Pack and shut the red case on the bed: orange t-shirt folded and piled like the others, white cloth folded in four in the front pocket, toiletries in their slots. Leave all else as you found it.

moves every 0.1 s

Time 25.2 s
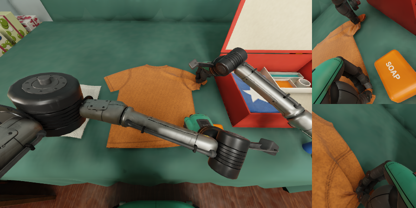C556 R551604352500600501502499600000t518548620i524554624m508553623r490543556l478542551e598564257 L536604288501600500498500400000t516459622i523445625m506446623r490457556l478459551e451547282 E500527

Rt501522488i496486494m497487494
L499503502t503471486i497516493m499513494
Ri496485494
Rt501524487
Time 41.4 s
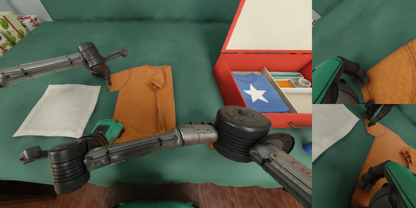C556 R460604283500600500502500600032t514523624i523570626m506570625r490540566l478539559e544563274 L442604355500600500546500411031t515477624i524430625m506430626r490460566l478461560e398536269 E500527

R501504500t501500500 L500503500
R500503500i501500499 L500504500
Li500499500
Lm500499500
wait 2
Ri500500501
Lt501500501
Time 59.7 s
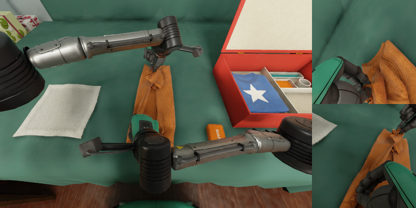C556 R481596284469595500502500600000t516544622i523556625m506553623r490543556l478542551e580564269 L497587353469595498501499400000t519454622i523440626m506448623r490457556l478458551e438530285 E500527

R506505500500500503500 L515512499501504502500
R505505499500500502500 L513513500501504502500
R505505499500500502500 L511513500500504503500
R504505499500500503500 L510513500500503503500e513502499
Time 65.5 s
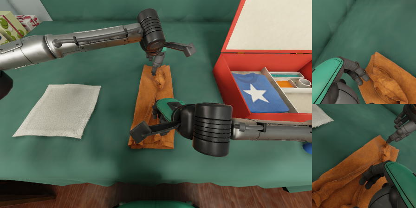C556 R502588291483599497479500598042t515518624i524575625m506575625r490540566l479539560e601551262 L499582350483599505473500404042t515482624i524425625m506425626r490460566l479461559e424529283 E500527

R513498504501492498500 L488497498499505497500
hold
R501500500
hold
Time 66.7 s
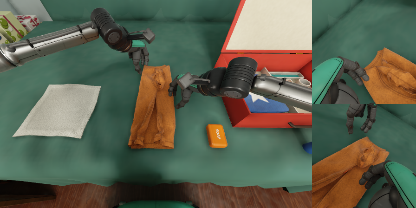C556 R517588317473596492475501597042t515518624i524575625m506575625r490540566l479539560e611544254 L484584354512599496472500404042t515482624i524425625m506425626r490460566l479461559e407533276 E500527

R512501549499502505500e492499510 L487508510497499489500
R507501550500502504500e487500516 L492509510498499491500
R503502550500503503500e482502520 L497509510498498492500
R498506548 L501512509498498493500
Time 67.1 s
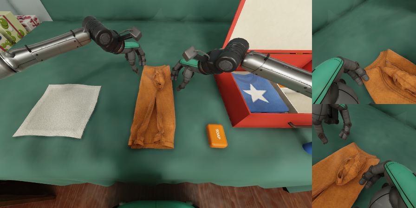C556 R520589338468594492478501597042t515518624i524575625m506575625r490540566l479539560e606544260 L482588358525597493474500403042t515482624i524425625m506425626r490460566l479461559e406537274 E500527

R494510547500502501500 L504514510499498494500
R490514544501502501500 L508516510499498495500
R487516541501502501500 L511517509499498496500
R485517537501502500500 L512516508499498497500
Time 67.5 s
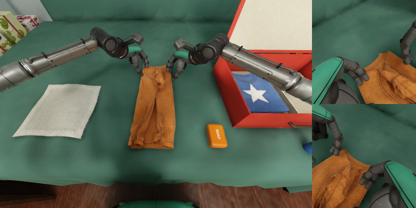C556 R516595356466594492480501598042t515518624i524575625m506575625r490540566l479539560e594548270 L485595362532595492477499403042t515482624i524425625m506425626r490460566l479461559e410541276 E500527

R485514531 L511514507500498498500
R490508518 L507508504
R496503506501501499500
L500499499
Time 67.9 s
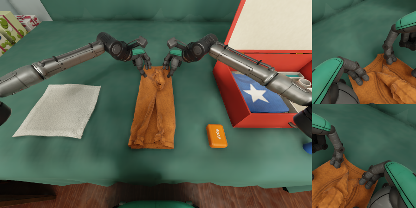C556 R513598363467594493481501598042t515518624i524575625m506575625r490540566l479539560e585549274 L488598363533594492478500402042t515482624i524425625m506425626r490460566l479461559e414543277 E500527

R499500498500501500500
hold
hold
R500503500 L500503500
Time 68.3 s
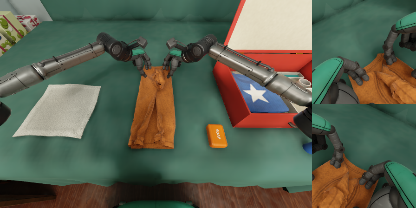C556 R512598363467594493482501598042t515518624i524575625m506575625r490540566l479539560e585549274 L488598363533594492478500402042t515482624i524425625m506425626r490460566l479461559e413543277 E500527

R500506500 L500506500
R500508500501499500500 L500509500500501500500
R500507500e501500500 L500508500
R500504500
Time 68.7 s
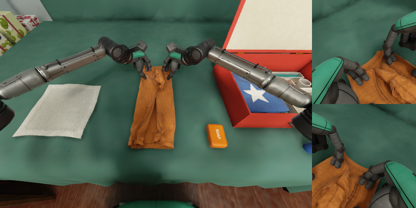C556 R512601363467594494481500598042t515518624i524575625m506575625r490540566l479539560e585550274 L488601363533594492477500403042t515482624i524425625m506425626r490460566l479461559e414545276 E500527

R500501500
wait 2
L500500499
hold
R500499499
hold
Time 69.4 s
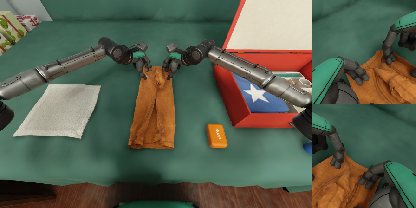C556 R512601363467594494481500598042t515518624i524575625m506575625r490540566l479539560e585550274 L488601363533594492477500403042t515482624i524425625m506425626r490460566l479461559e414545276 E500527

hold
R500499500
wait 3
R499500499 L501500500
R499501499 L501501500
hold
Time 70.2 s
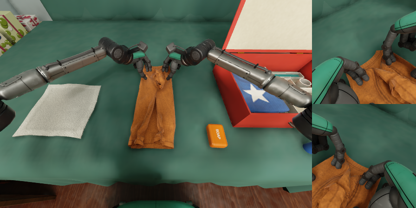C556 R512602363467594494481500598042t515518624i524575625m506575625r490540566l479539560e585550274 L488602363533594492477500403042t515482624i524425625m506425626r490460566l479461559e414545277 E500527

R500501500 L500501500
R499501500 L501501499
R499502500 L501501499
hold
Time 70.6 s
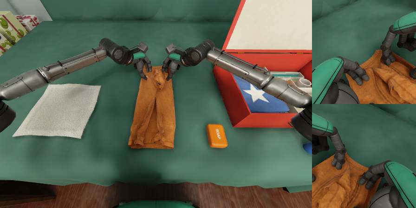C556 R512602363467594494481500598042t515518624i524575625m506575625r490540566l479539560e584550274 L488602363533594492477500403042t515482624i524425625m506425626r490460566l479461559e414545277 E500527

R500501499 L500501500
R499502499 L501501500
L501501500
L501501500
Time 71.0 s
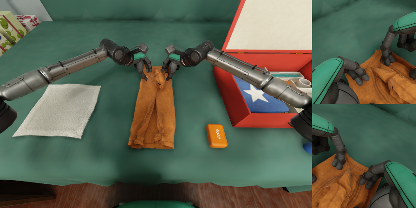C556 R512603363467594494481499598042t515518624i524575625m506575625r490540566l479539560e584550274 L489603363533594492477500403042t515482624i524425625m506425626r490460566l479461559e415546277 E500527

hold
hold
Lm501499500
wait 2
Rm501501501 Lt500499500
hold
L500501499
hold
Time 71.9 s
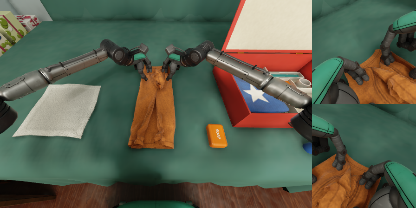C556 R512603363467594494481499598042t515518624i524575625m507575625r490540566l479539560e584550274 L489603363533594492477500403042t515482624i524425625m507424625r490460566l479461559e415546277 E500527

L500501500
Rm500501501 L501501500m499500500
hold
R500502499
Rm499501500
L500502500
Rm499501500
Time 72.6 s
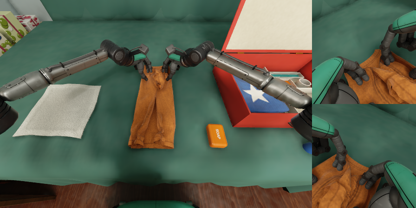C556 R512603363467594494481499598042t515518624i524575625m506576625r490540566l479539560e584550274 L489603363533594492477500403042t515481624i524425625m506425625r490460566l479461559e415546277 E500527

hold
R500502500
Rm500501501
Lm501500500
hold
R501502500 L499501500m500500501
R502502500 L497501500m500500501
R503502500 L496501499
R504502500m500501501 L495502500
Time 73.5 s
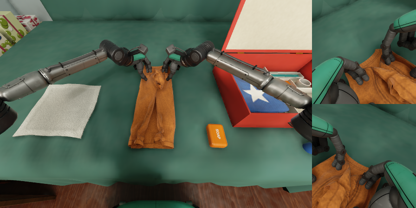C556 R512603363467594494481499598042t515518624i524575625m506575625r490540566l479539560e584551274 L488603363533594492477500403042t515481624i524425625m507424625r490460566l479461559e414546276 E500527

R505502500 L495502500
R505503499 L495502500m499501500
R505503499 L495503500
R505504500 L494503500
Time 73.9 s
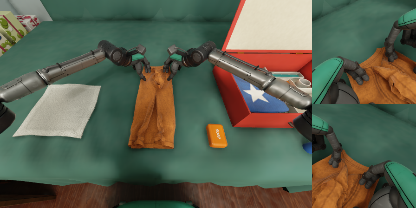C556 R513603363467594494480499598042t515518624i524575625m507576626r490540566l479539560e585551274 L487604363533594492477500403042t515481624i524425625m507424625r490460566l479461559e414546276 E500527

R505504500m499500500 L494503500
R505504500 L494503500
R505504500m499500500 L494503500m498501500
R505504500 L493503500
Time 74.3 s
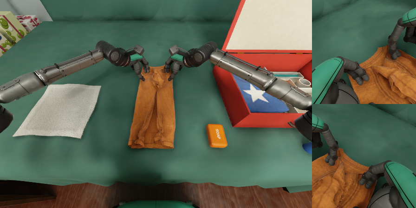C556 R514603363466594494480499598042t515518624i524575625m507576626r490540566l479539560e586551273 L485604363533594493477501403041t515481624i524425625m507425625r490460566l479461559e413546276 E500527

R506504500t499500500m498499500 L493504501
R506504500 L493504501
R506504500 L494504500m499500501
R506504500 L493504500
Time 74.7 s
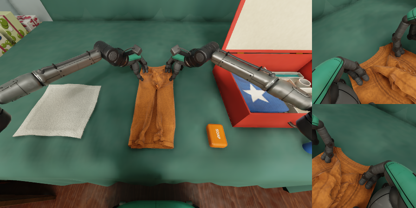C556 R516603363466594494480499598042t515519624i524575625m506576625r490540566l479539560e587551273 L484604363533594493477501403041t515481624i524425625m506425625r490460566l479461559e412547275 E500527

hold
Rt499499500
L496504501
hold
Rm499499500
hold
hold
Rm499499501
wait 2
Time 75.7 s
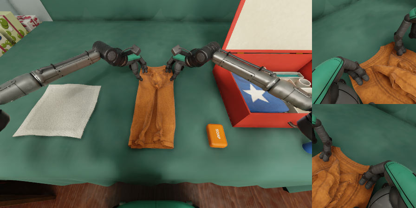C556 R516603363466594495480499598042t515518624i524575625m506576626r490540566l479539560e587551273 L483604363533594493476501403041t515481624i524425625m506425625r490460566l479461559e411547275 E500527

R503500501498501500500 L497498502
R503495503 L497493504m498500500
R502492506498501499500 L498489507499498500500
R500490508t501500500 L500487509m500499500
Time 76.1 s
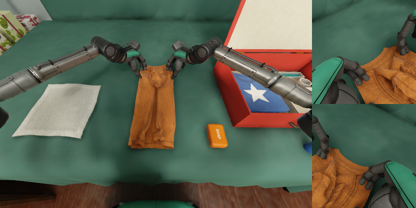C556 R517600364467594493481501598042t514518624i524575625m505575626r490540566l479539560e587550273 L482600365533594492478500402041t515481624i524425625m505425625r490460566l479461559e411545275 E500527

R499493510t501500500m501500499 L500491511m501499500
R500498514 L501497514
R499501517m501501500 L502500517m501500500
R500500519 L502500520
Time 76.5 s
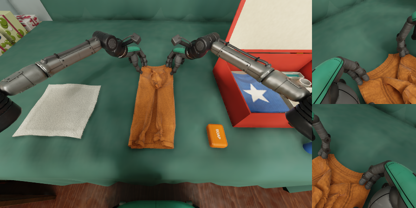C556 R517600369467594492481501598042t515518624i524575625m506575625r490540566l479539560e581549276 L482599370533594492478499402042t515481624i524425625m506424625r490460566l479461559e417545278 E500527

R499500519 L502500520500500500500
R499500518 L502501517
R500501511500501500500 L501501511
R500500504 L500500504
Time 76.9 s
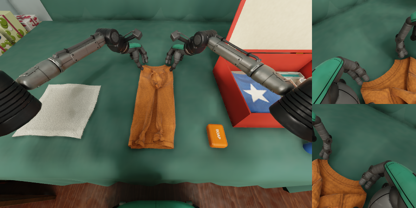C556 R517600376467594492482502598042t515518624i524575625m506575626r490540566l479539560e573547279 L483600377533594491478499402041t515481624i524425625m506424625r490460566l479461559e426544281 E500527

hold
hold
hold
hold
L500501499
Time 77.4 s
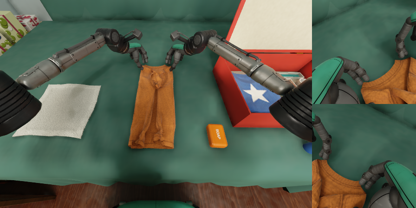C556 R517600377467594493482501598042t515518624i524575625m506575626r490540566l479539560e573547279 L483599377533594492478499402041t515481624i524425625m506424625r490460566l479461559e426544281 E500527

R501500499 L500501499
hold
L500500500
R500500500
hold
R499501500 L500501500
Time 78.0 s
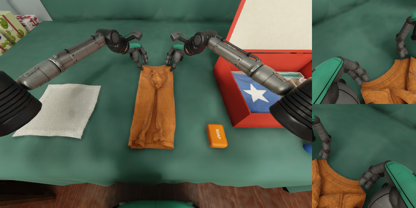C556 R517600377467594493482501598042t515518624i524575625m506575626r490540566l479539560e573548279 L483600377533594492478499402041t515481624i524425625m506424625r490460566l479461559e426544281 E500527

R499503500 L501503501
R499505500 L501505502
R499505500 L501505502
R499504500 L501504501
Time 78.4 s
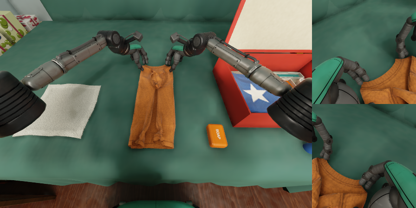C556 R516602377467594493482501598042t515518624i524575625m506575626r490540566l479539560e572548279 L483602378533594492478499402041t515481624i524425625m506424625r490460566l479461559e428545281 E500527

R499501500
hold
hold
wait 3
L500498500
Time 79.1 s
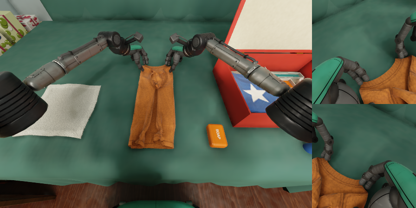C556 R516602377467594493482501598042t515518624i524575625m506575626r490540566l479539560e572548279 L484602378533594492478499402041t515481624i524425625m506424625r490460566l479461559e429545281 E500527

hold
hold
hold
R500500500 L500500500
R500501500 L500501500
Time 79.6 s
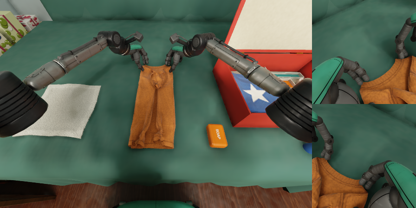C556 R516602377467594493482501598042t515518624i524575625m506575626r490540566l479539560e572548279 L484602378533594492478499402041t515481624i524425625m506424625r490460566l479461559e429545281 E500527

R499502499 L501502499
R499503499 L501502499
R499503499 L501502500
R499503500 L501502500
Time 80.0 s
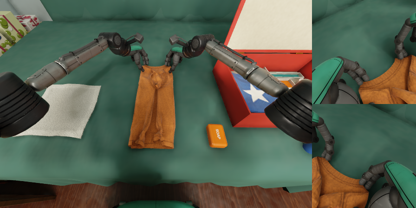C556 R516603377467594493482501598042t515518624i524575625m506575625r490540566l479539560e571549280 L484603378533594492478499402041t515481624i524425625m506424625r490460566l479461559e429546281 E500527

R499504499 L501503499
L501503500
R499503499t500501500 L501503500
L502503500
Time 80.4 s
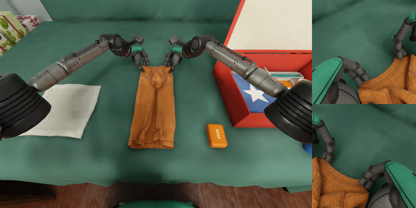C556 R516603377467594493482501598042t515518624i524575625m506575625r490540566l479539560e571549280 L484604378533594492478499402041t515481624i524425625m506425625r490460566l479461559e430546281 E500527

L501503500t500501500
R499504499 L501503499
Rt499501500 L501503499
Rm500501501 Lt500501501
hold
Rm500502501
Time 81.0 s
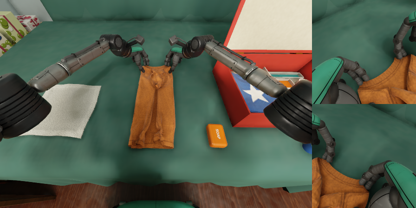C556 R516603377467594493482501598042t514518624i524575625m506575625r490540566l479539560e571549280 L484604378533594492478500402041t515481625i524425625m506425625r490460566l479461559e430546282 E500527

Lt499501500
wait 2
Rt501503500i500499500m500500501 Lt500498500i500501500
R500503498t501509499i499496500m500496500r500501498l500500498 L501503498t500493499i499503500m500502500r500500499l500500499
Rt502518496i499491498m500492498r500500497 L500504497t501486497i499507499m500506499r500500497l500500498
R500504497t502527492i499486497m499486496r500500497l501500497 Lt501478495i499511498m500511498l501500497
R501503497t502526491i499486497m499486496r500500497 L499503497t502474492i499514497m499514496r500500497
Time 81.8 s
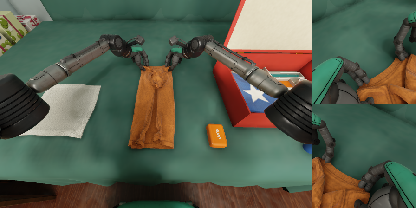C556 R515604376467594493482501598016t516536621i523566624m506567623r490540564l479539557e572549279 L485604378533594492478500402022t516468622i523432624m506429624r490460564l479461557e429547281 E500527

R501502498t501514495r500500497l501501497 L499503497t501482494m499512497r500500497l501499497
R500501498t500505500m500495500r500500497 L499502497i499507498m500509498
R499502497t499499502i500498500m500498501r500500497l500500498 L500502497t499499501i500503500m500504500r500500497l500500498
R500502497m500497501r500500497l500500498 L500502497t499500501l500500498
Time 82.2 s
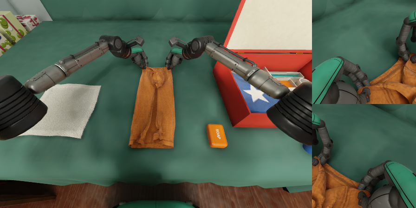C556 R516604375467594493482501598000t517546619i523560623m506560622r490540560l479540554e573550279 L484605377533594492478500402000t517455619i522440623m506439622r491460560l479460554e428547281 E500527

R500503497t499497502i500498501m500498501l500500498 L500503497t499502502m500502501r500500497l500500498
R500504497r500501498l500501498 L500503497t499501501m500503500l500499498
R500505497t499497502 L500504497t499501501i500502500m500503500r499499498
R501505497t500502500i500497499m500496500l500501499 L500504497t500495498i500504499m500506499l500499499
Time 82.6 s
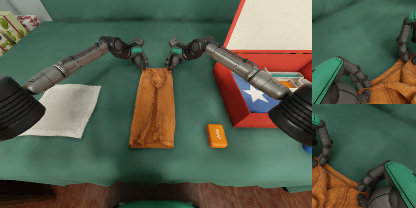C556 R516604375467594493482500598001t516543621i523558624m506560623r490540558l479540552e574550279 L484605376533594492478500402001t516457620i523442623m506439623r491460558l479460552e427547280 E500527

R501505496r499501499l500501499 L499504497l500499499
Rt501509496i500494498m500493498 L499504497t501487494i499508497m499509497r500498499
R501505497t501511495i499493498m500493498r500501499 L499504496t501485493i498509497m499510496
R500505496t502520491i498489496m499489496r500502499 Lt502481491i498511496m499511496
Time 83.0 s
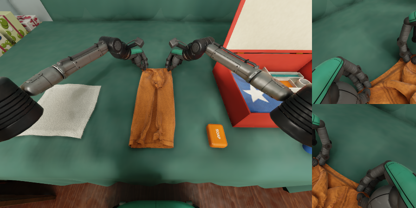C556 R516604374466594493482500598000t517544621i523557624m506557622r490541557l478541551e575550278 L484605375533594493478500402000t516455620i523443623m506442622r490458556l478458551e425547280 E500527

R500504496t502521489i498488495m499489495 L499504497t502480490i498512496m500511496
R501504497t502522489i498486495m499489496 L499504497t503479489i498513495
R501505497t502523488m500489495 L499504497i498514495m500512495
R501505497 L499504497t502479489
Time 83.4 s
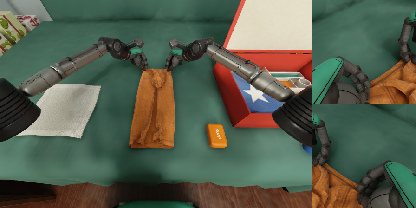C556 R516604373467594493482500598000t517545621i524557624m506555622r490543556l478541551e576551278 L484605374533594493478500402000t517454620i523443624m507443623r490457556l478458551e424548280 E500527

Rt502524488i497485494m499488495 Lt502478489i497515495
Li497515494m498513494
Rt502524487 Lt502477488
Rt502524487i496484494m500488495 L500505499i497516493m499514494
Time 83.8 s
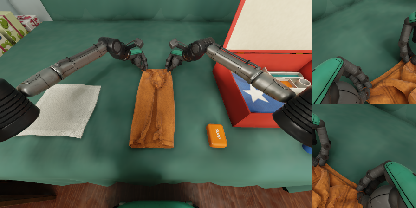C556 R516604373466594493482500598000t518545621i524557625m505554622r490543556l478541551e576551278 L484605374534594493478500402000t517454621i524443625m506443623r490457556l478458551e424548280 E500527

hold
Lm499514494
Rt502525487i497483493m501488495 Lt502477488
hold
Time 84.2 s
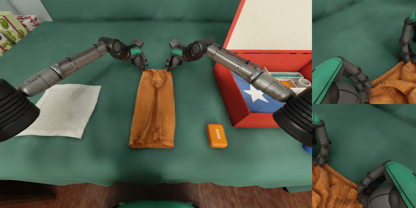C556 R516604373467594493482500598000t517545622i522557625m505553623r490543556l478541551e576551278 L484605374534594493478500402000t517454621i523443625m506444623r490457556l478458551e424548280 E500527

R501505499t502525486
Rt501526486 Lt503477487
Ri498482493 Li497516493
hold
Ri498482492m497487493
Rt501527486 Li497516493
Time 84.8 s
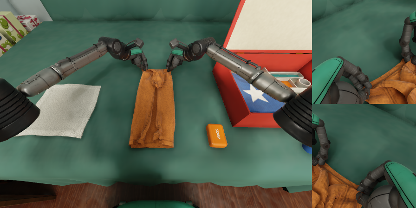C556 R516604373466594493482501598000t519544622i521557626m507553623r490543556l478541551e576551278 L484605374534594493478500402000t516453621i523444625m506443624r490457556l478458551e424548280 E500527

Lm500514493
hold
Rt501527485i499481492 Lt503477487
hold
hold
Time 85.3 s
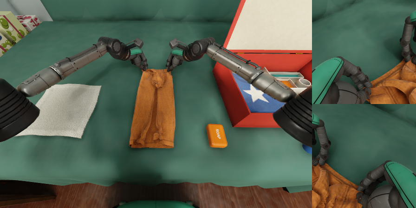C556 R516604373467594493482500598000t519545622i522557626m506553623r490543556l478541551e576551278 L484605374533594493478500402000t518453621i524442625m508443624r490457556l478458551e424548280 E500527

hold
Li497518492m497515493
hold
hold
Li495515493
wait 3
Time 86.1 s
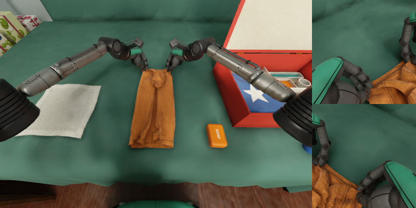C556 R516604373466594493482500598000t519545622i523557626m506553623r490543556l478541551e576551278 L484605374534594493478500402000t517452621i525445625m506444624r490457556l478458551e424548280 E500527

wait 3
R501500498 L499499498
R501494497499499500500 L499493496
R500487497 L499487496
R500481496t500521490i498485494m499491496r500501499l500501500 L500482495
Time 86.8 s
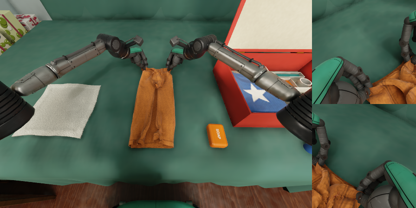C556 R516602371467594492481501598000t519545622i523557626m506552623r490543556l478541551e578549277 L484603373533594492478499402000t517452621i525445625m506444624r490457556l478458551e421546279 E500527

R501480494t498513495i499489496m500495498l500501499 L500481493
R500481493t498510497i499490497m500496499 L500481492
R500482492501500500500t498510496 L499481491
R500481491t498511496 L499480489500501500500
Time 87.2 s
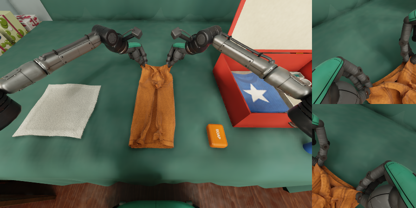C556 R516593369467594493481500598000t519544623i524557626m506552624r490544555l478542550e582547276 L484594370533594492478499402000t517452621i525445625m506444624r490457556l478458551e417544278 E500527

R500480488502499501500i498489496l500500501 L499480487501501500500
R499480485502499501500m500495497 L499480486502500500500e483491494
R500483483502500500500t498513494i498488495 L499481484502500500500e482491493
R499483483502500500500t498512495i498489496e516493493 L499482483502500499500e482493492
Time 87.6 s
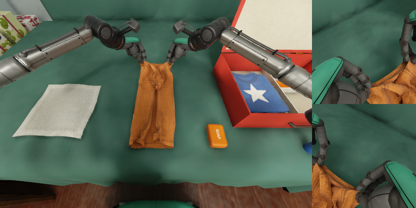C556 R516586364466594495480498598000t519544623i524557626m506552624r490544555l478542551e589546273 L484586365533594494478502402000t517452621i525445625m506444624r490457556l478458551e409540275 E500527

R499485482502500501500 L499485482502500499500
R499486482502500501500 L499486481502500499500
R499487481502500501500 L500487480502500500500
R499488481502500500500 L499488481502500500500
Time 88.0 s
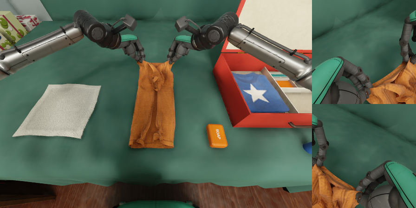C556 R515579356465594500481493598000t519544623i524557626m506552624r490544555l478542551e595544270 L483579357534594498478506403000t517452621i525445625m506444624r490457556l478458551e402539271 E500527

R499490481501500500500 L499489481502501499500
R499491481501500500500 L499491480502501499500
R499492481502499501500 L499492481
R500493482 L499493482501500500500
